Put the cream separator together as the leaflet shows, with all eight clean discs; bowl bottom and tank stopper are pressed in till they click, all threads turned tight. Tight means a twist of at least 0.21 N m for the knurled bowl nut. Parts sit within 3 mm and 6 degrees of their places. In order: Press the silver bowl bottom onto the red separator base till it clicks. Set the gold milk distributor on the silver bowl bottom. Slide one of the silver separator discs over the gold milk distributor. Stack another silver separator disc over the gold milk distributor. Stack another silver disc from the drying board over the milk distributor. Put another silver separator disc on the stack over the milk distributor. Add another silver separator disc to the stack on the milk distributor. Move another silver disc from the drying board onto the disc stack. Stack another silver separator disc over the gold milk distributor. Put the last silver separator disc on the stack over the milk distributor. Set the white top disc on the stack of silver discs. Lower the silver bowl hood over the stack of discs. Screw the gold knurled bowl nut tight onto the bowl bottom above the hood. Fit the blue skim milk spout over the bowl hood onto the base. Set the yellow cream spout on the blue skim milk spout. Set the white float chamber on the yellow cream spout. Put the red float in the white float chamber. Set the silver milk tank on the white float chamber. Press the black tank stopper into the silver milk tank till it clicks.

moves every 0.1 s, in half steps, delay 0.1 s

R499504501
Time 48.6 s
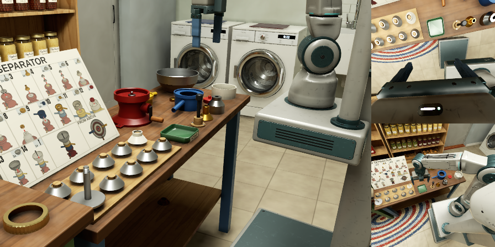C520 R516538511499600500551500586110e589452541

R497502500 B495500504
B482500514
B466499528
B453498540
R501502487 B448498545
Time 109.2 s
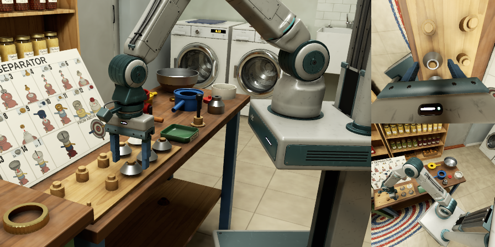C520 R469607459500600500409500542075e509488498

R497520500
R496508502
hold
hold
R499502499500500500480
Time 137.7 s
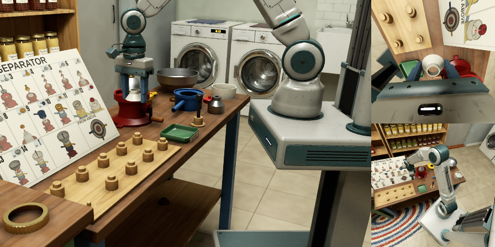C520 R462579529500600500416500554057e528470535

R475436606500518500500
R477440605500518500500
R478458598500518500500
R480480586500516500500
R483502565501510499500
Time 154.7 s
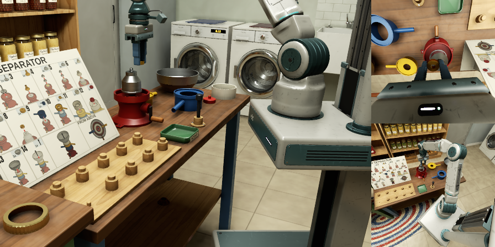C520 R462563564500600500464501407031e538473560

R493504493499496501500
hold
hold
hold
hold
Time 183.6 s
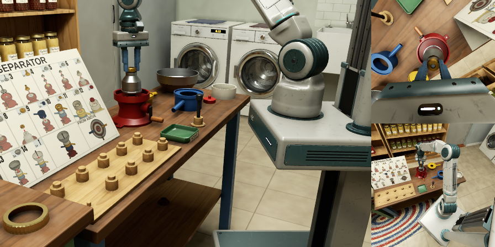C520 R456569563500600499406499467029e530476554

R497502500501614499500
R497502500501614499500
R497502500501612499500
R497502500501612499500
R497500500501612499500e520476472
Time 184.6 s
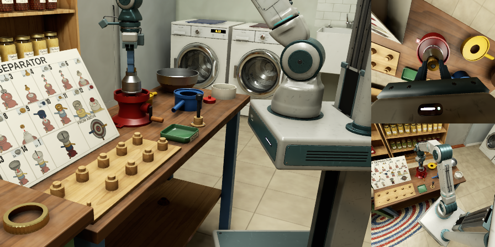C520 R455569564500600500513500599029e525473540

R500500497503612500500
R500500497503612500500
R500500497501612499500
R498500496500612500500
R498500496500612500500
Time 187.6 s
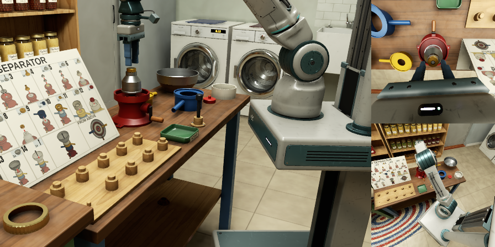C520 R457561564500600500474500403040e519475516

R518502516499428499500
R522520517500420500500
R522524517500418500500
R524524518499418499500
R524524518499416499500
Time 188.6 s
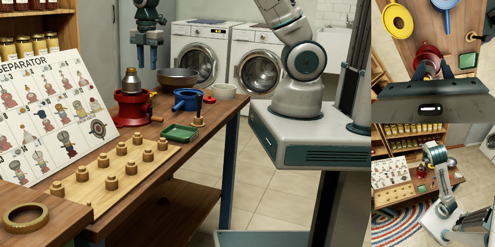C520 R470569572500600500593500463040e528469530

R522524517499418499500
R522526517499418499500
R522524517499416499500
R524522516499416499500
R522522517499418499500
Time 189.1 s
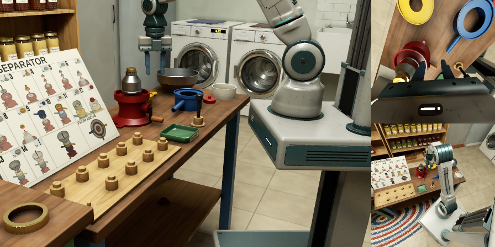C520 R476575576500600500593500536040e531468536

R524524518499418499500
R522524517499418501500
R524524516499418499500
R524522516499418499500
R522524517499416499500
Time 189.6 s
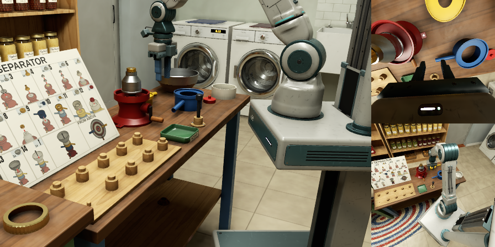C520 R483580580501600500544500590040e535468544

R524524518499416501500
R524524516500418500500
R524524516500418500500
R522524517499418499500
R524524518499418499500
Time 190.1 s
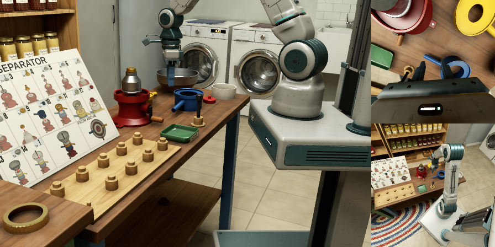C520 R490586585500600500471500596040e539469551

R522524517499418499500
R524524516499418499500
R522522514499426501500
R518520513499436501500
R512522511500450500500
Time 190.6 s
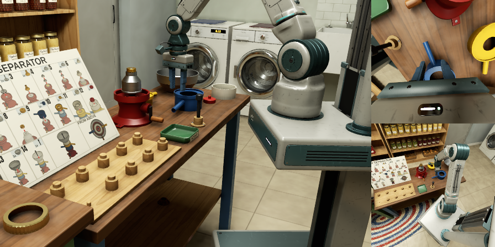C520 R496591589500600500417500555040e543470559

R507524507500464500500
R503518503499480499500
hold
hold
R497504500
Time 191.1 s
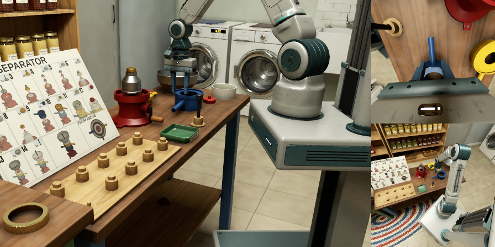C520 R497594589501600500408501540040e543472562

R497504500500500500504
R500510500
R503518500
R503532500
R500548500
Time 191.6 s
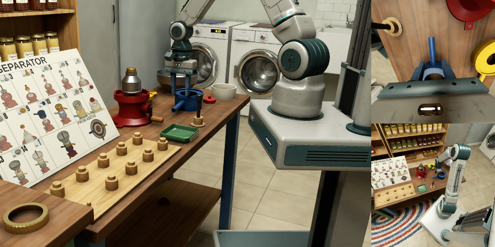C520 R498597589500600500408501540044e542473563

R500556500
R497554500
R497542500
R497528500
R500516500
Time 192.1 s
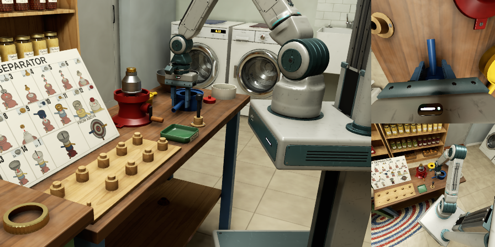C520 R498608589501600499408501540044e537479567

hold
R497504500
hold
R497502500500500500460
R497502500500500500460
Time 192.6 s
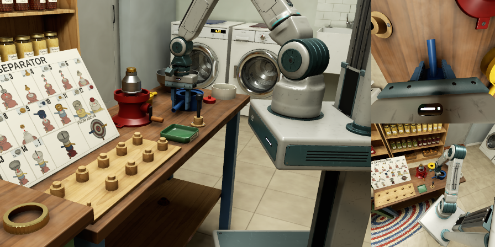C520 R498609589500600500408501540026e537479567

R497502500500502500474
hold
hold
R496490499
R493470496
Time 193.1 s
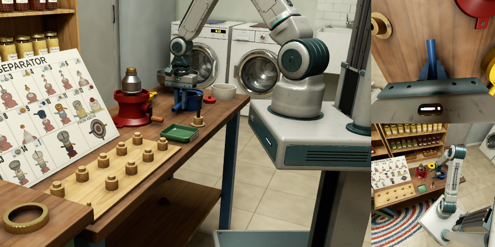C520 R498608589500600499409501541016e537479567

R482448487
R467434474
R451422459
R437414450
R431412445
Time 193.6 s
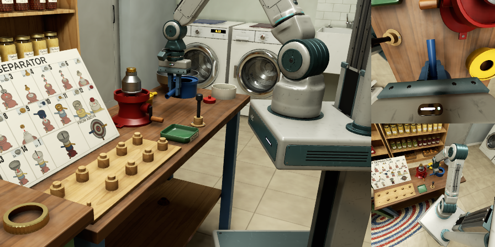C520 R489590581500600500409500541016e541471557

R430412443500500500500
R430412443
R428412442
R425418439500502500500
R422426434
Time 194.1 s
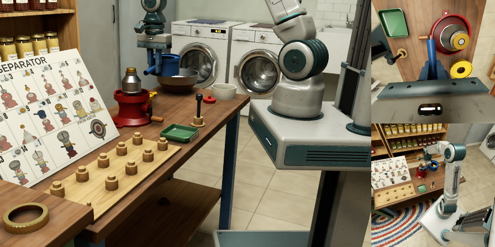C520 R471566566500600500409500541016e540467547

R416444429
R410464426
R417514434
R431566445e463522497
R454594465e470522503
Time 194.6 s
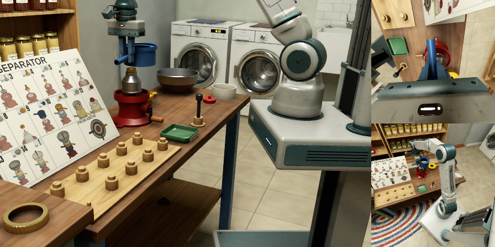C520 R451563549501600500409501541016e526473543

R473594482e483514504
R488574492501500501500e497504503
R494556498
R499532499
R497514500
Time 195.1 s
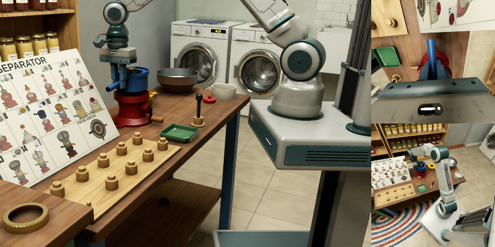C520 R448580546500600500409500542016e519480544

hold
hold
hold
R496508502
R496514502
R496524502
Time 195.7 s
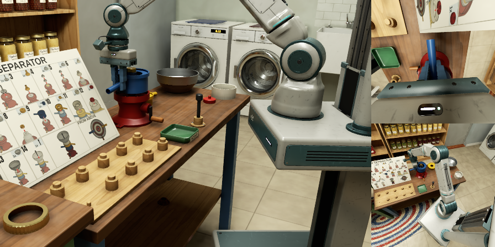C520 R448581546500600500409500542016e518481544

R497530500
R497526500
R496518499
hold
R497506500
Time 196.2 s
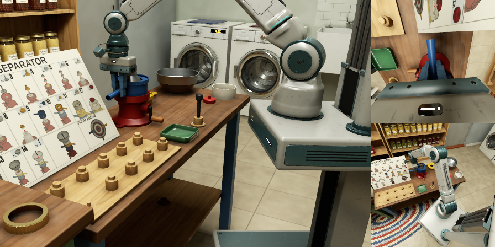C520 R448586546500600500409500541016e516483545

hold
hold
R497506500500500500528
hold
hold
hold
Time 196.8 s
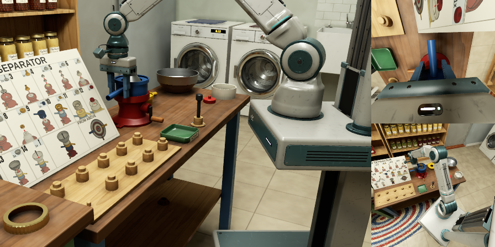C520 R448587546500600501409500541044e516483545

R497492500
R497472500
R496446502499502499500
R496422504499506499500
R498418520500522500500
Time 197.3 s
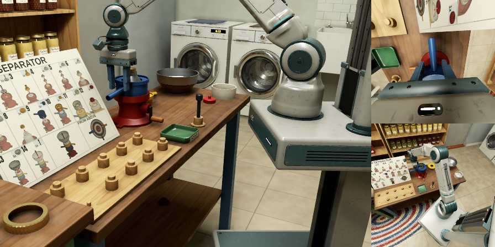C520 R448576547501600500410500543044e520479544

R506430545501548501500
R508450566500570500500
R510466573500578500500
R510480573500578500500
R510490573500578500500
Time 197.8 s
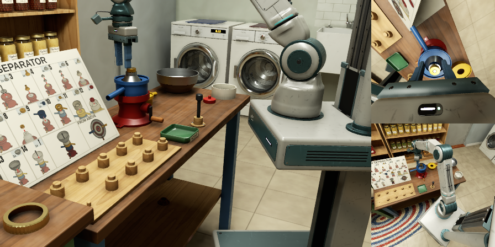C520 R451563562500600500448500586044e525475544

R510500573500578500500
R510506573501578499500
R512518572501578499500
R510532573503578500500
R510544573501578501500
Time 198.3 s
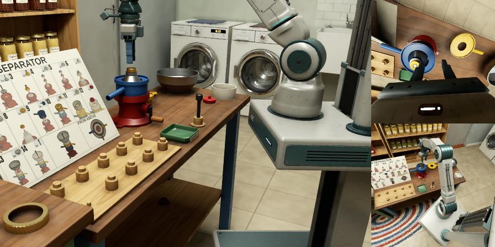C520 R455566581500600500517500599044e524477547

R509548572500578500500
R510548573500578500500
R510550573503576500500
R512550574503576500500
R510550573501578501500
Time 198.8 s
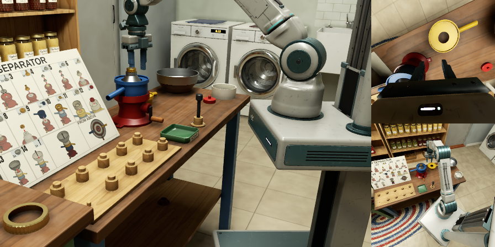C520 R458578600500600500577500564044e518486553

R510550573501578501500
R512550572500578500500
R512550572500578500500
R510550573503578500500
R510548567503572500500
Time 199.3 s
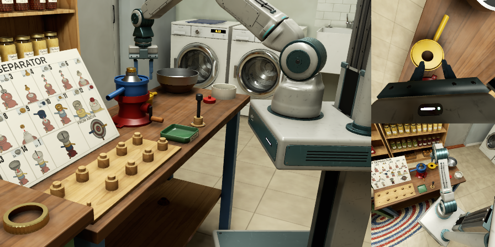C520 R462590619500600500600500498044e512498561

R508544558501562501500
R506538548500548500500
R502534534500534500500
R500526521500522500500
R498514509
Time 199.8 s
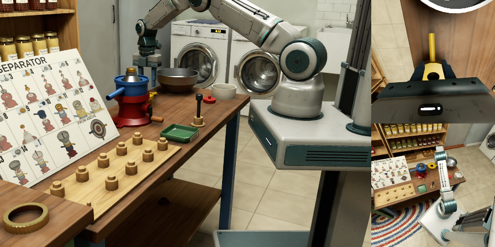C520 R464599630500600499591500459044e510508567

hold
hold
R498514506
R498528509
R499550507
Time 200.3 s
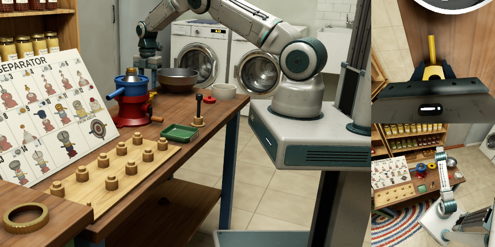C520 R464602630500600499591500458044e510510568

R497558503
R499552501
R497534503
R496518502
hold
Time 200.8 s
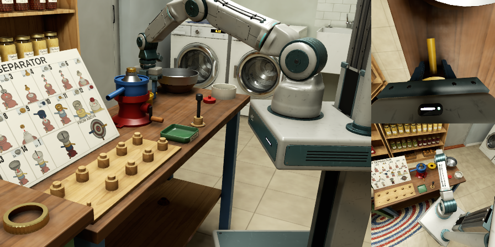C520 R464612631500600500591500458044e508515570

hold
R499502501
R499502501501502499460
R499502501501502499460
R496502502500500500460
R496504502500500500484
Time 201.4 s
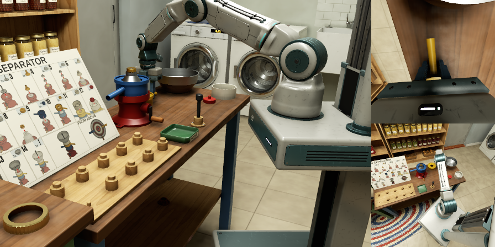C520 R464612631500600500590500457016e508515569

R496500502500500500500
R496482499
R497460495
R496434483
R495418469
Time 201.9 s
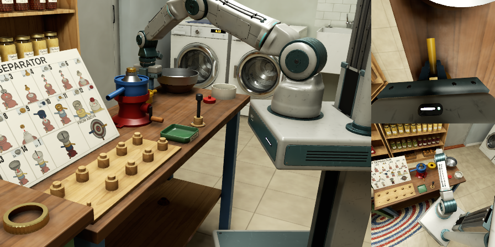C520 R464606630500600500591500458016e509510567

R497400455
R498388442
R496384438
R496386432
R495396424
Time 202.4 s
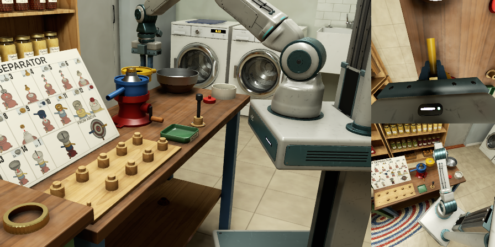C520 R464578616500600500591500458016e515489553

R496408411
R495438394e560416433
R496472384
R495514400
R495544427
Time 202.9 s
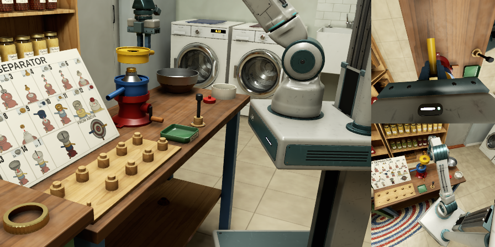C520 R463561590500600500591500458016e523474537

R496552456
R497542473
R496524486
hold
hold
